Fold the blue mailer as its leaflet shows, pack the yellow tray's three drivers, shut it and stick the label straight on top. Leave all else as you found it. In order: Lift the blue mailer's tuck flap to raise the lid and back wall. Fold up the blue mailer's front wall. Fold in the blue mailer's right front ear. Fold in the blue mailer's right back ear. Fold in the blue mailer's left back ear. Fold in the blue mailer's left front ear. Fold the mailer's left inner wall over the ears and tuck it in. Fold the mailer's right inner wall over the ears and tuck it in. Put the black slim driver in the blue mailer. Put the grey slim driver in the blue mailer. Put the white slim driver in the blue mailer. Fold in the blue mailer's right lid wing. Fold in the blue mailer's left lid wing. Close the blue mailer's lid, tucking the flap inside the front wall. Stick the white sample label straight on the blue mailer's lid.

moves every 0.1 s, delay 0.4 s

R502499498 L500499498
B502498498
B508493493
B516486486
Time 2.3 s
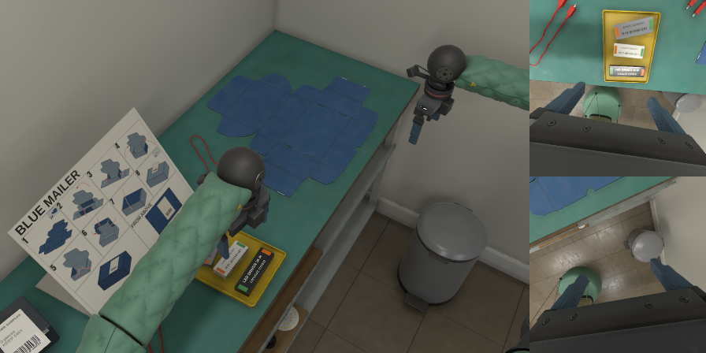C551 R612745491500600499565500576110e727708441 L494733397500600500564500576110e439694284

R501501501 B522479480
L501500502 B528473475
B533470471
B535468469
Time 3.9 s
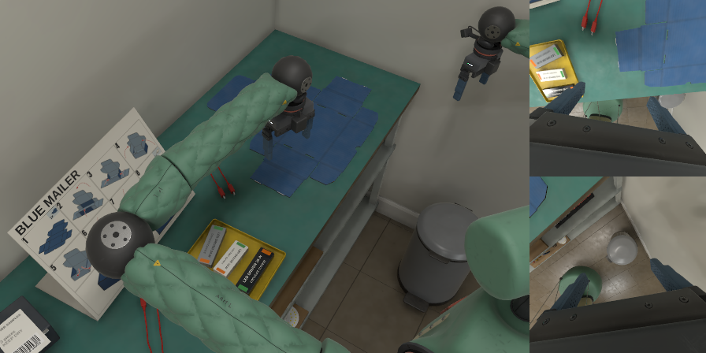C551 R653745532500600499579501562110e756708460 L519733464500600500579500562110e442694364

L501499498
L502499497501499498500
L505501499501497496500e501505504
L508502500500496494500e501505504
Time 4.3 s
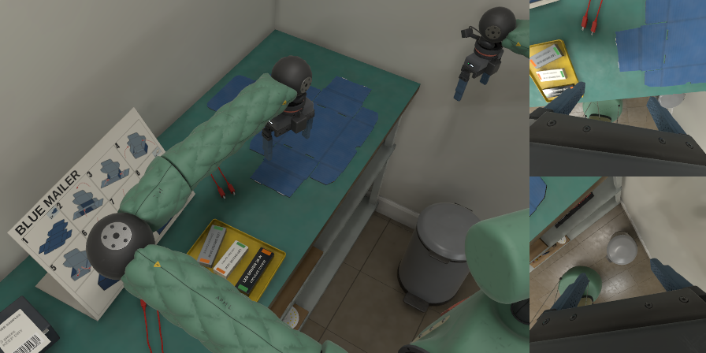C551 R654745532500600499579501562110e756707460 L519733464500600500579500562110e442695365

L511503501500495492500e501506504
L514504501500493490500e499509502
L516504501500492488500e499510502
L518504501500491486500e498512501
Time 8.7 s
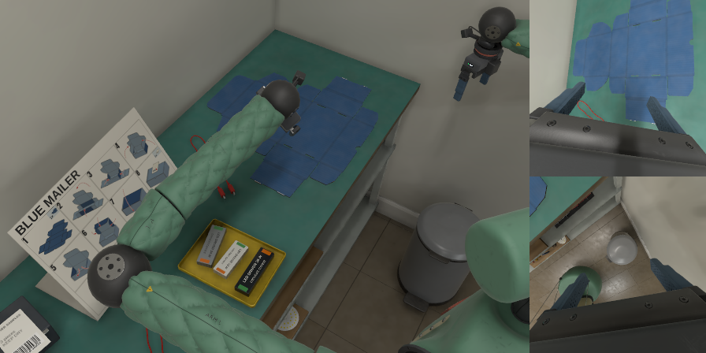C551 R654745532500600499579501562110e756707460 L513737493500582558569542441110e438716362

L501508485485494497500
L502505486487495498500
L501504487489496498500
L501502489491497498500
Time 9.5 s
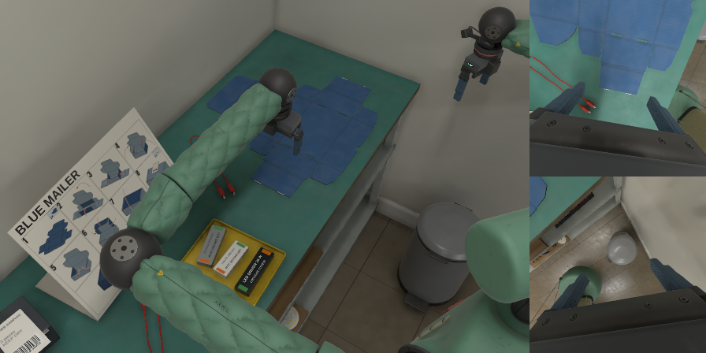C551 R654745532500600499579501562110e756707460 L513748481503599513584505445110e442714370

hold
hold
hold
hold
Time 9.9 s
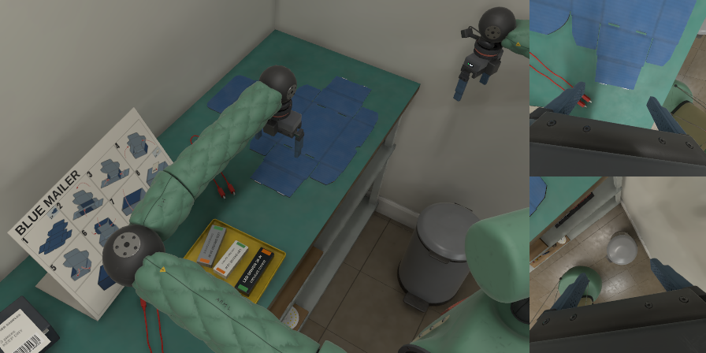C551 R654745532500600499579501562110e756707460 L514749479503600506585500447110e443714371

hold
L500497498
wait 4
R500499498500500501500
R497500498500501502500
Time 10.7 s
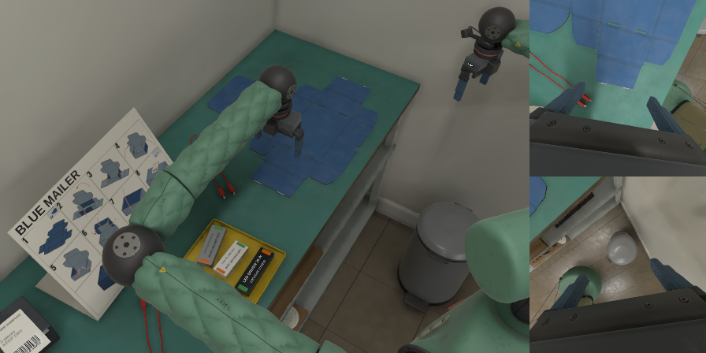C551 R654745532500600499579501562110e756707460 L514748479503600506585500447110e443714371

R493501498499502504500
R489502498499502506500
R485504498499503508500
R481504497498504510500
R477504497497505512500
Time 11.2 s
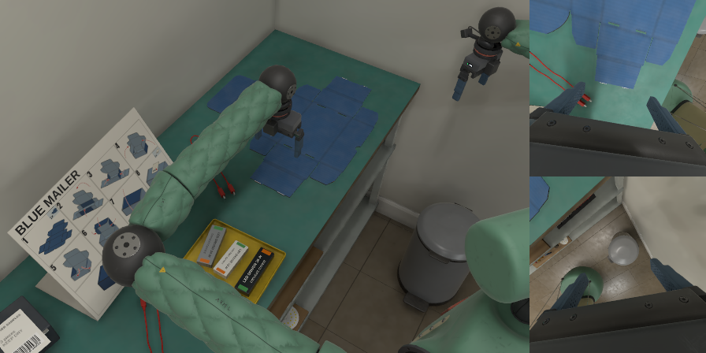C551 R652745532498600499579502561110e756708460 L514748479503600506585500447110e443714371

R474503498496507514500
R469502498495508516500
R466501498494508517500
R462499498493509519500e491534512
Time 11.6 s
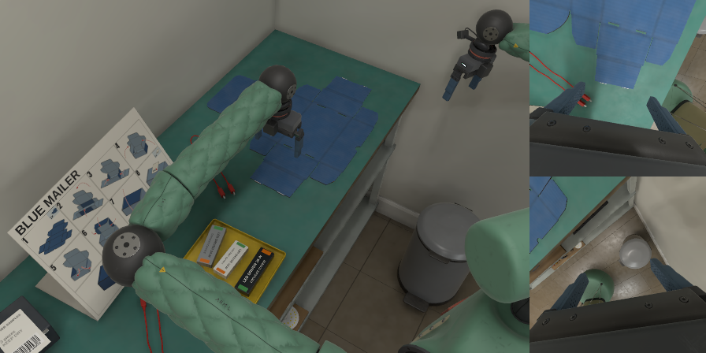C551 R645748532485599496581514557110e755711461 L514748479503600506585500447110e443714371

R458496498492511520500e490531512
R456492499490512521500e488530513
R453488499488512522500e486531514
R451484501486513523500e484530515
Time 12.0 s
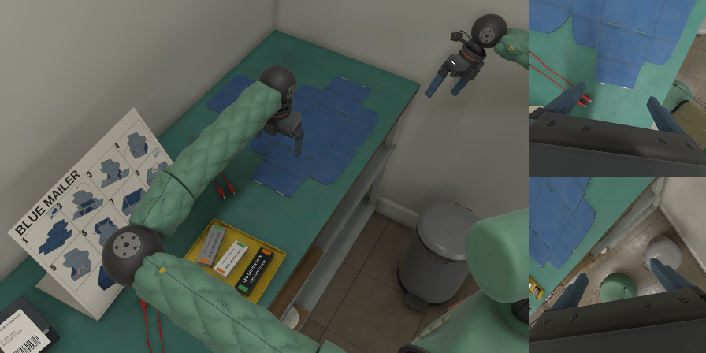C551 R631749532462592492581538545110e754718464 L514748479503600506585500447110e443714371

R450480503484514524500e484528514
R450476504481515525500e480528516
R451473507479515524500e480525516
R452470509477515524500e476524518
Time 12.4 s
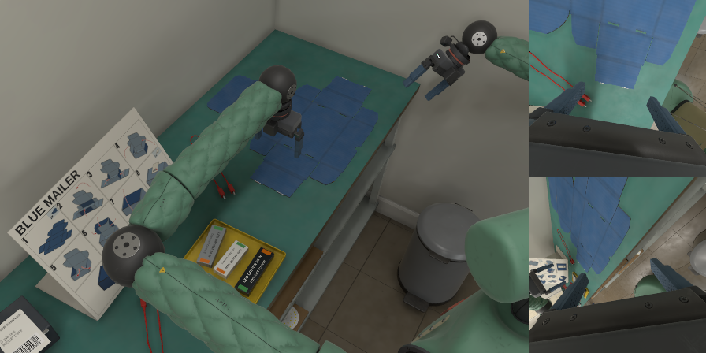C551 R612746533435575487571566523110e751727467 L514749479503600506585500447110e443714371

R452467512475515524500e475525518
R454466515473515524500e472523519
R456466518471515523500e470519520
R458466521469515523500e469518520
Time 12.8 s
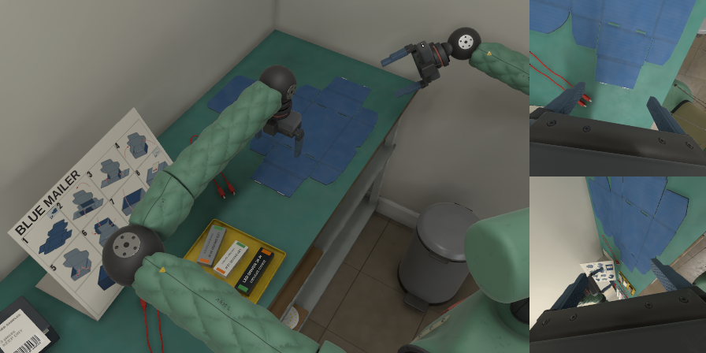C551 R591737536411544487545588487110e744735473 L514749479503600506585500447110e443714371

R460468524467514522500e466517521
R461470526466513521500e464515521
R463473527466513520500e462513521
R464476529464513520500e459512521
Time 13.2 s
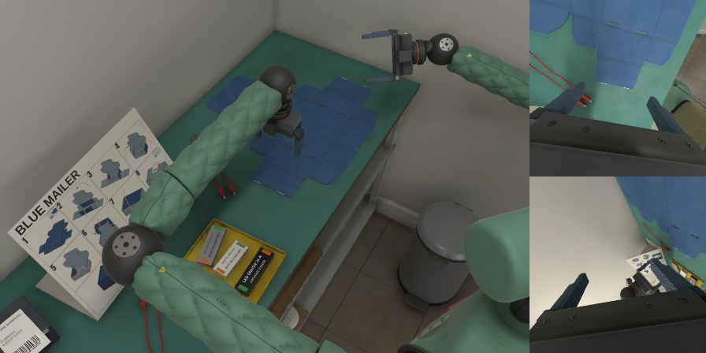C551 R572723543400508497509583446110e735743480 L514748479503600506585500447110e443713371

R465480528465512519500
R464484526466512517500
R462490525465512515500e451507521
R461494521465511512500e448505520
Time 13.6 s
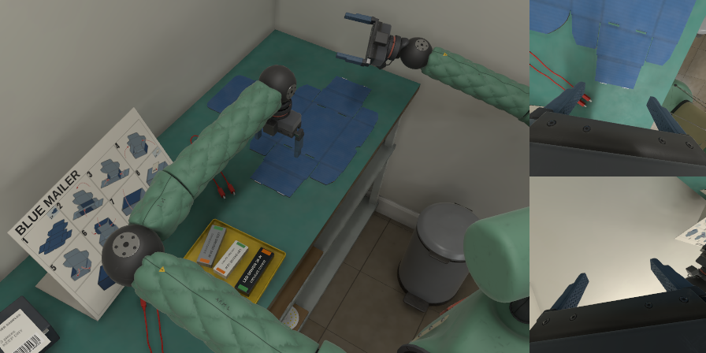C551 R556712555404482519475544414110e721747488 L514749479503600506585500447110e443713371

R458501515464510509500e445504519
R457506507465509506500e445501517
R456513499465508503500e446499515
R455518491466507499500e446496513
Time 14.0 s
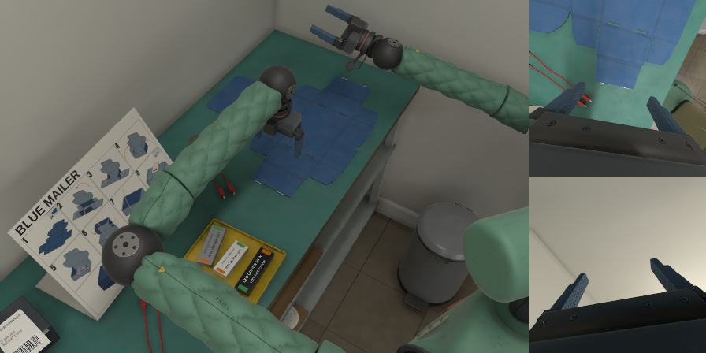C551 R540707567414476546456489411110e705749496 L514749479503600506585500447110e443713371

R457522485467506496500e448493511
R460526480469506493500e450491509
R464529477469505491500e451487508
R471531478470505489500e455485506
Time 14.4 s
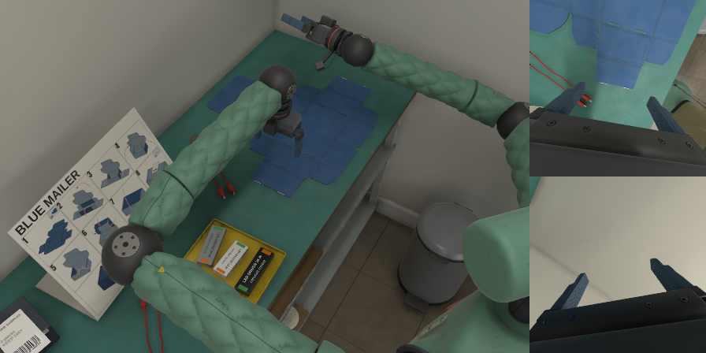C551 R522711569422499563449445435110e684749503 L514748479503600506585500447110e443713371

R478532479471506487500e458486504
R485533481472508485500e459483503
R492531485474509484500e461482502
R498528488476509484500e464482501
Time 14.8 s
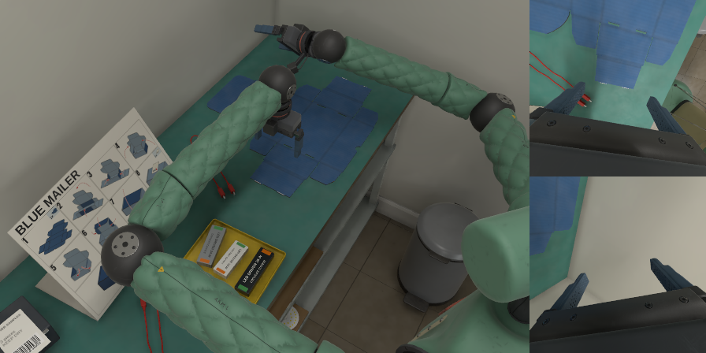C551 R506724562429535561438428469110e665744507 L514749479503600506585500447110e443713372

R503525488477509484500e467482500
R507519489479509485500e471484499
R509514490481510486500e473486498
R510510490483509486500e473485498
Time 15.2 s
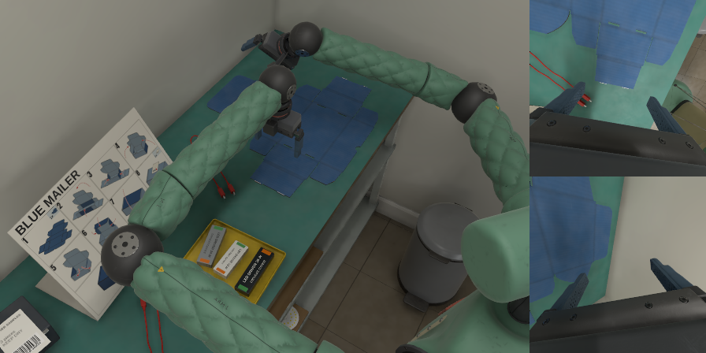C551 R500738555447571547422438505110e650736509 L514749479503600506585500447110e443713372

R511505491485508487500e475485498
R510502490487507488500
R510498490489506489500e477488497 Le502504504
R509497491490505490500e480488497 Le501505502
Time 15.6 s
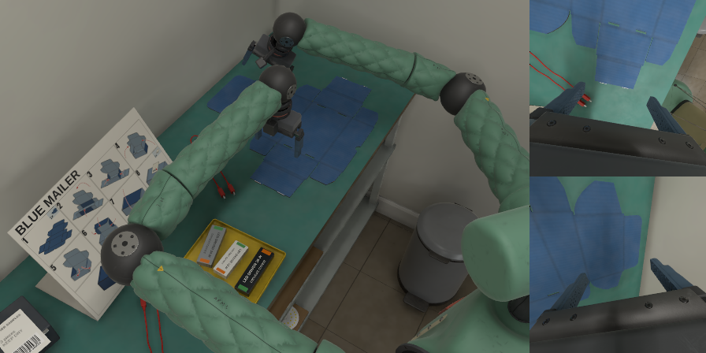C551 R503747551470591528414461533110e640728509 L514748479503600506585500447110e443713372

R508495492491505491500e481490497
R507496493493504493500e482496497
R505495494494503494500e484493497
R504498495496502495500
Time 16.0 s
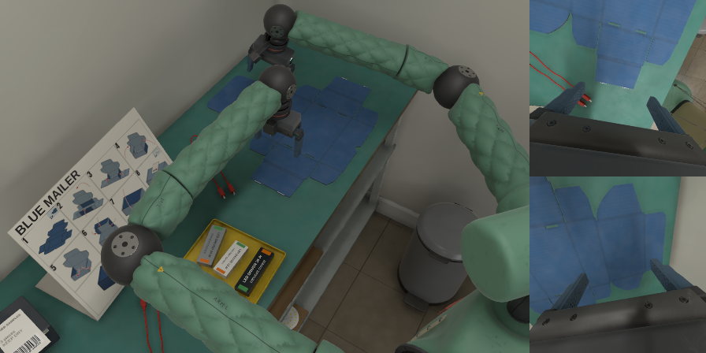C551 R507748547488599512413484546110e634722508 L514748479503600506585500447110e443713372

R502493496498502497500
R502497497499501499500
hold
hold
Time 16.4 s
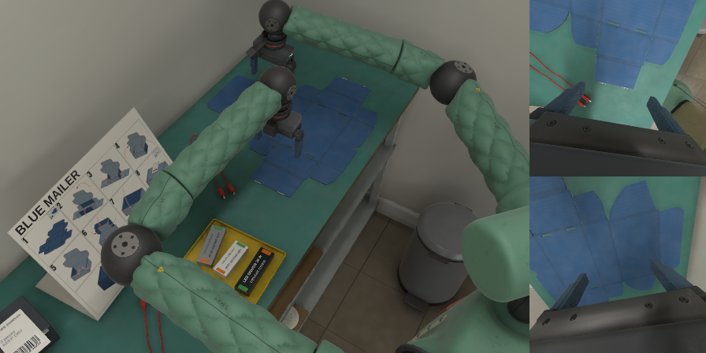C551 R510747545498600501415498552110e630718507 L514749479503600506585500447110e443713372

hold
hold
hold
R500497497
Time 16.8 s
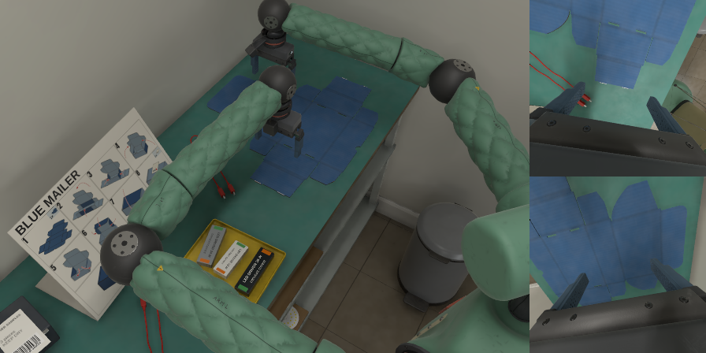C551 R510747545500600500415500553110e629716507 L514748479503600506585500447110e443712372

hold
R500497498
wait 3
R483507503499500499500 L508501512500500499494
R465517507499500498500 L515505523500500499490
R456524509499500498500 L514512524
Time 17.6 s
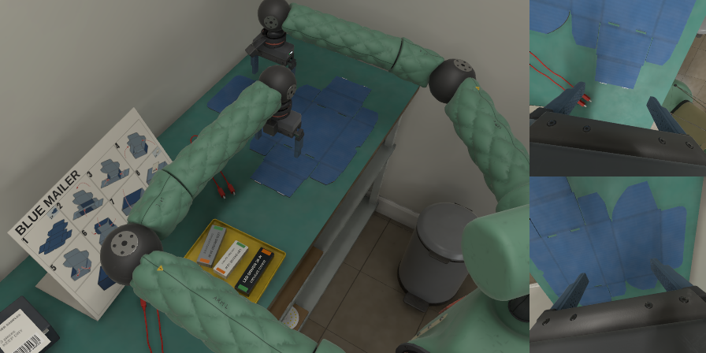C551 R510746544500600500415500553110e629716507 L514748479503600506585500447110e443712372

R456523510500500498500 L509517516
R458521508500500498500 L504523504501500500500
R459521507500500499500 L499528495e498519498
R461524509500500499500 L495531491e496520495
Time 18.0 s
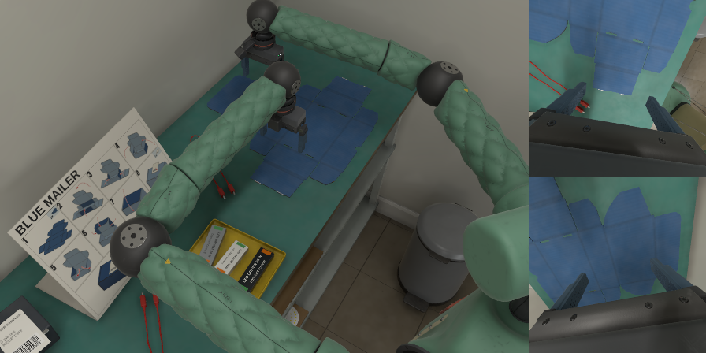C551 R501751547501600499415502553110e621717506 L518750485504600505585499447100e446713376

R465528510500500499500 L495533490e495521493
R475527508 L496528492
R485525506 L497521494
R491522505501500500500 L498518494
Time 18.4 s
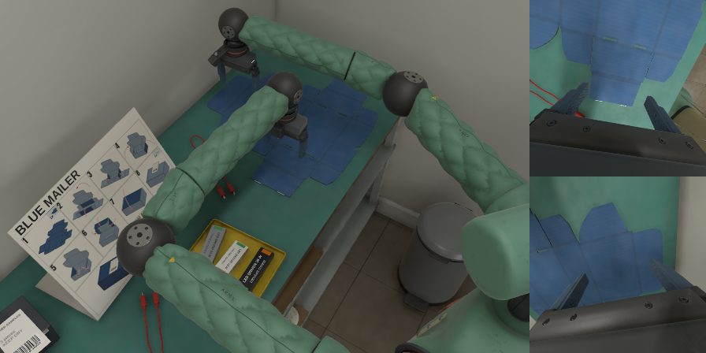C551 R483761551504600497415505553110e598719498 L518761487504600506585500447100e448718379

R494517502 L499514495
R498508498 L499506497
hold
hold
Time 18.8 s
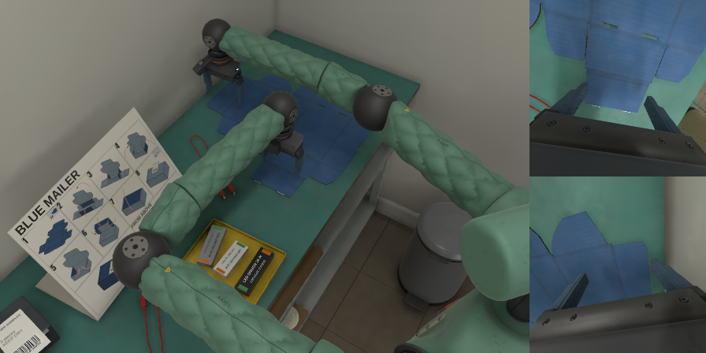C551 R473773556505600496415506553110e578721487 L517773484504600506585499447100e446725376

hold
L501499500
hold
hold
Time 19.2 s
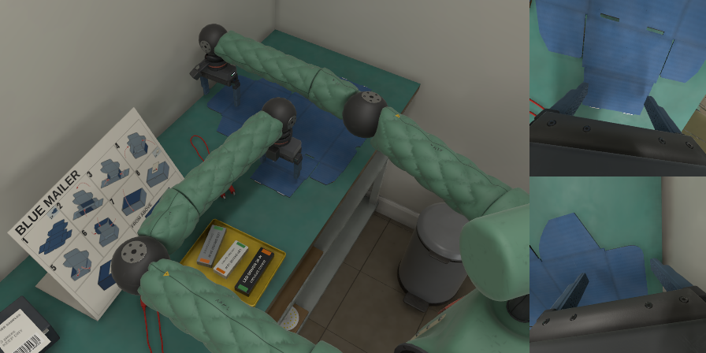C551 R471776556505600497415506553110e571723482 L516776483504600506585500447100e445727375

hold
hold
hold
L502498500
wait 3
R505508497 L500510499
R505516498 L500521500
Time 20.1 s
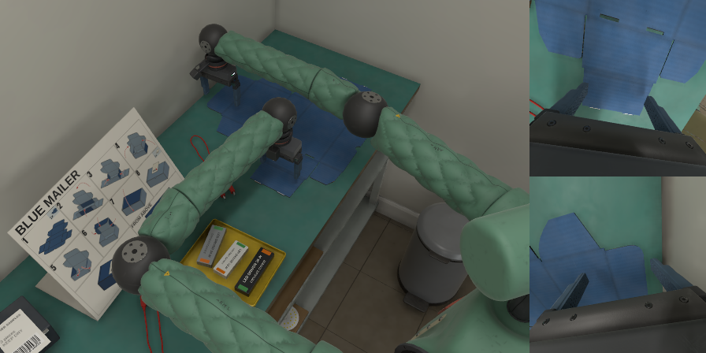C551 R471776556505600497415506553110e571723482 L516776483504600506585500447100e445727375

R505518498 L500523500500500501500
R504512496 L500515500
R507504495 L501507499
R508500495
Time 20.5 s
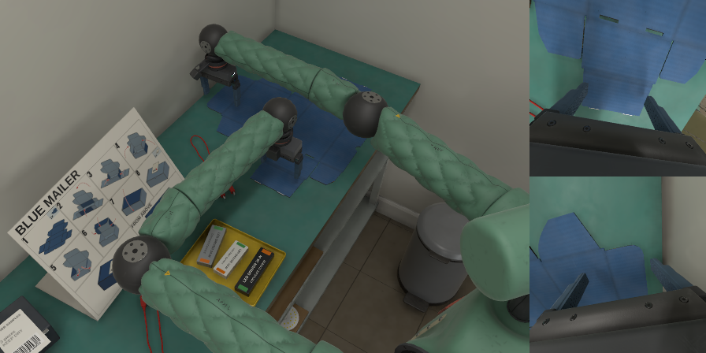C551 R471777557505600497415506553110e571723482 L516778484504600506585500447100e445728375

R508500495500500501500
R507499495
R507494494
R507488493e490496494
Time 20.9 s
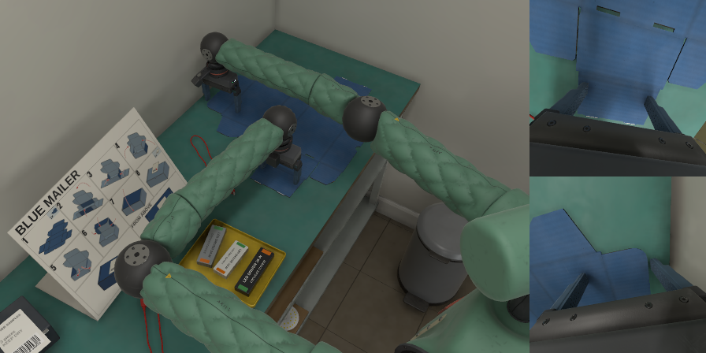C551 R471783557505600497415506553110e572727483 L516783484504600506585500447100e446731375

R507484492e490494494
R508482492e491494494
R509482491e494495496
R509483491
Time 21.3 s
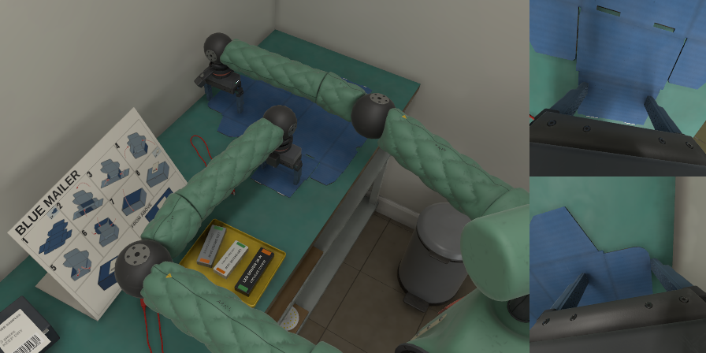C551 R473783557503600498415504553110e578728487 L516783484504600506584500446100e446731375

R500495496
R490505506
R489518504
R497524500500500499500
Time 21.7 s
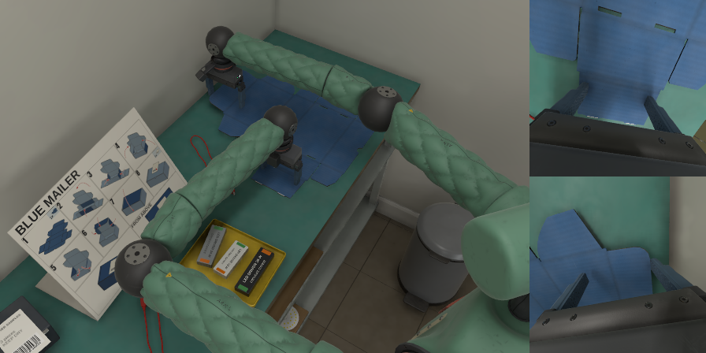C551 R474777556503600499416503554110e583724490 L517783483504600505584500446100e446731375

R506518497
R509504495
R509493496
R505488495
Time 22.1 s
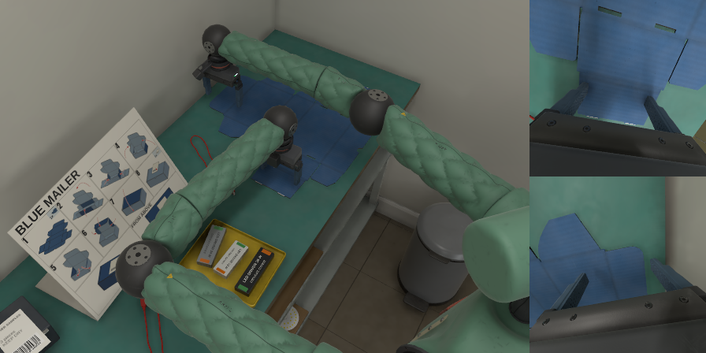C551 R472776556504600497415505553110e574724484 L517783483504600505584500446100e446731375

R505485495
R507483495
R510482495496500503500
R511483494491500506475
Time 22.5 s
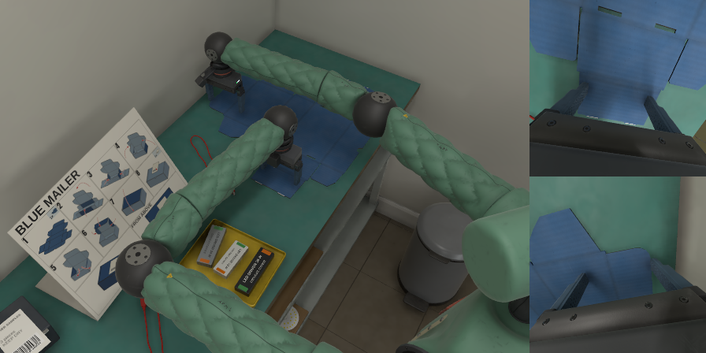C551 R474782556505600497415505553110e578727487 L517783483503600505584500446100e446731375

R508486495489501510500
R503488497489501513460e507505504
R502492498488501512460
R501495498486500511460
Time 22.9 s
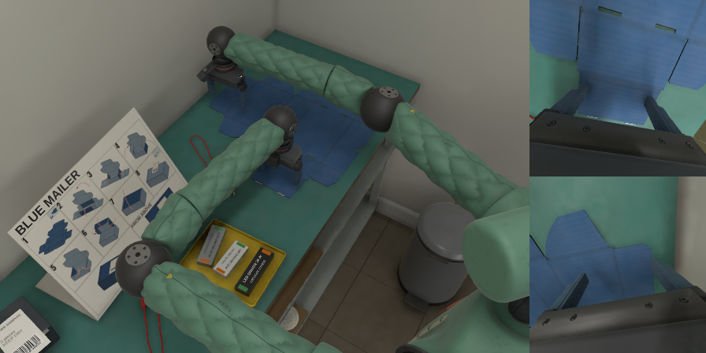C551 R476775554503600495415505553110e584725491 L517783483504600505584500446100e446731375

R497500500485500509460
R493503503485500509479
R493503500489500506500
hold
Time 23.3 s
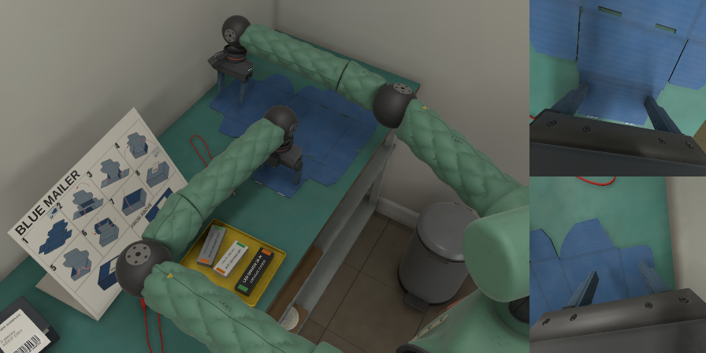C551 R478770553487597479415500553064e592727495 L517783483503600505584500446100e446731375

R502498497500500501500
R503498497501500501478
hold
hold
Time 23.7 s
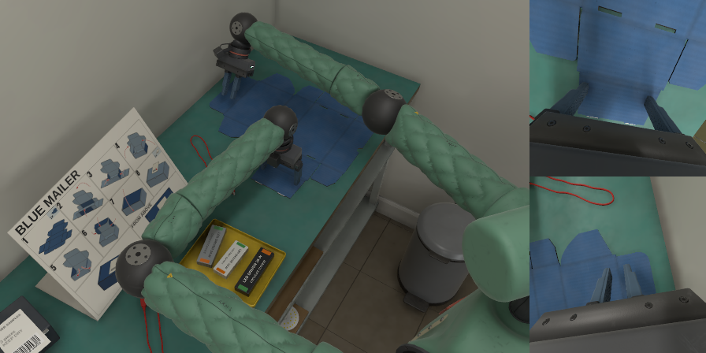C551 R476772554476589460415501553022e583728490 L517783483503600505584500446100e446731375

hold
hold
hold
R502499498
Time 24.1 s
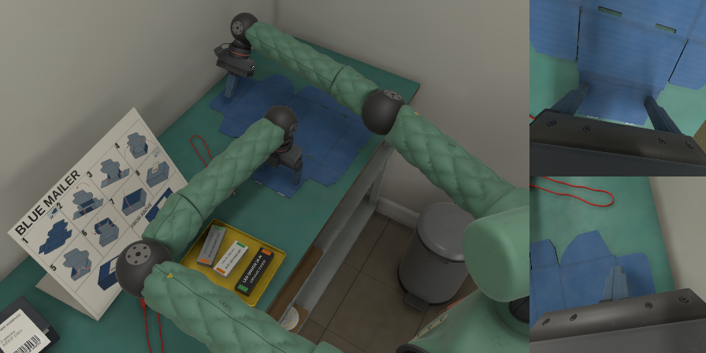C551 R476772554475588460415500553000e584729490 L517783483503600505584500446100e446731375

R503500499
hold
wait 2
R502499497505500496528 L499509500
R503499498511500491540 L499511500
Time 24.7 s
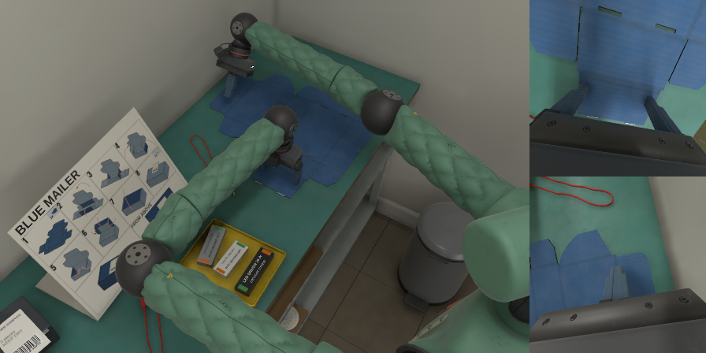C551 R476772555475588460415500553000e583728490 L517783483503600505584500446100e446731375

R503498497513500490540 L499513500
R503499498513500490540 L499515500
R503500500513500490540
R502500500513500490540
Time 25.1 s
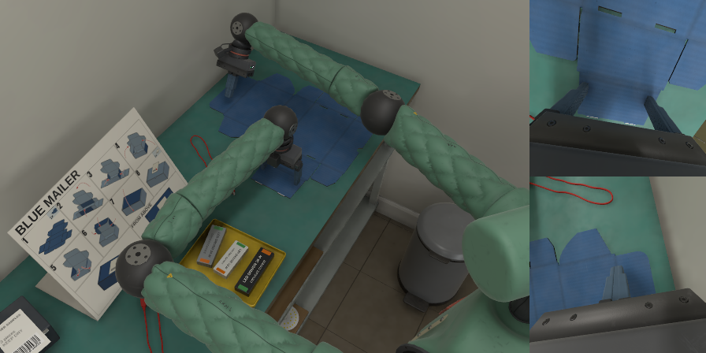C551 R476772555477590462415500553000e583728490 L517783483503600505584500446100e446731375

R502501500513500490540
R500505501511500491528
R494515504508500494500
R489525507504500497500
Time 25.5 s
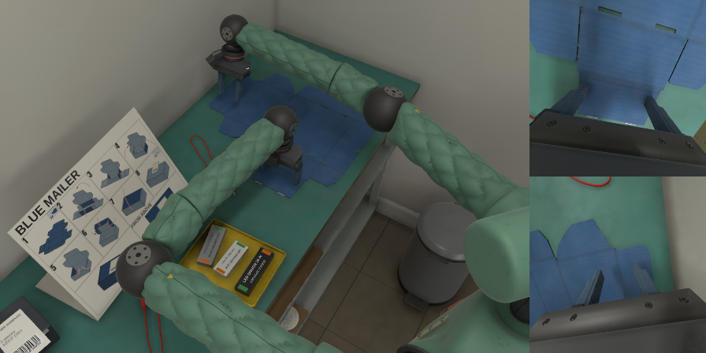C551 R477772555491598481416503554062e584726491 L517783483504600506584500446100e446731375

R491520504
R497508500
hold
hold
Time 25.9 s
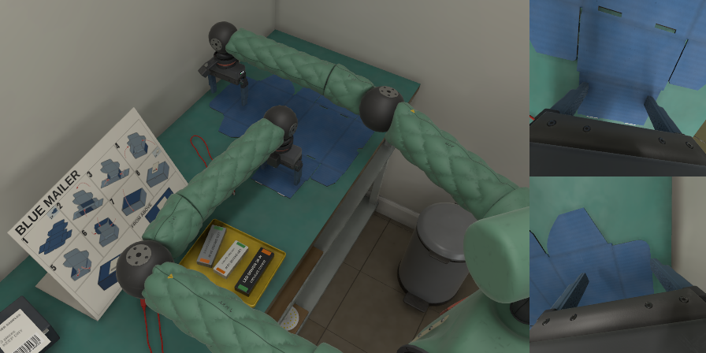C551 R476775556503600496416505554109e580725488 L517783483503600505584500446100e446731375

hold
hold
hold
R502502496
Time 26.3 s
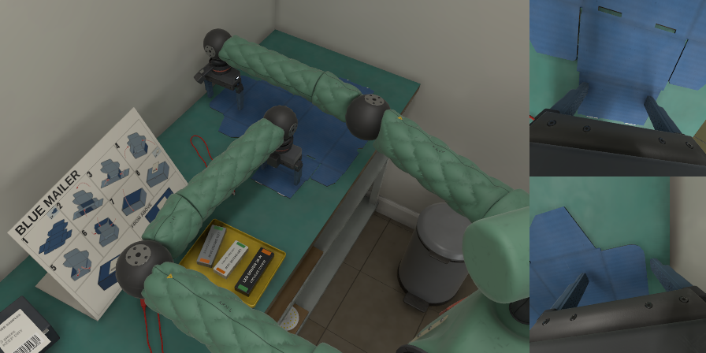C551 R473781558504600497416505554109e573726483 L517783483503600505584500446100e446731375

R502505495500501500500
R502507496
R503506497
R504503497
R506502496
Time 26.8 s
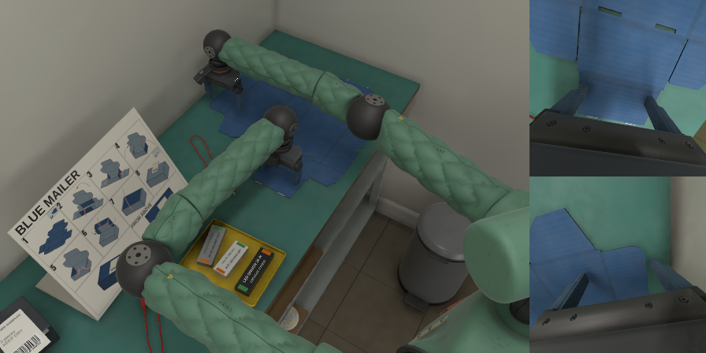C551 R473782557504600497416505554109e573726483 L517783483504600506584500446100e446731375

R508501496e498502498
R508500496e495500498
R507496496
R507490495
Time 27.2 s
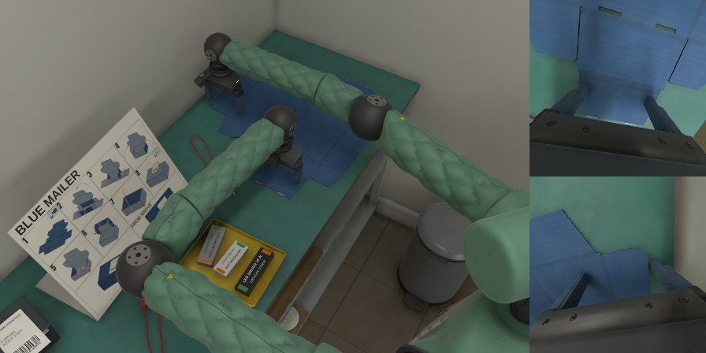C551 R473784557504600498416504555110e575728485 L517783483504600506584500446100e446731375

R508484494
R509482493
R511482491
R511484492
